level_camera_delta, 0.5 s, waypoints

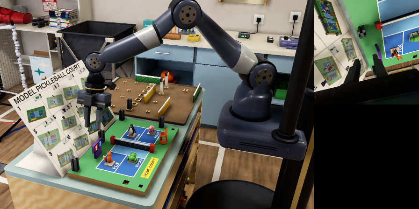R -222 535 910, -9 96 -25, 95 0 -32, 32. Base. Camera 656, 1 44 90, 100 -1 0

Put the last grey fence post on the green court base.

R555502682516498494500 B500500500
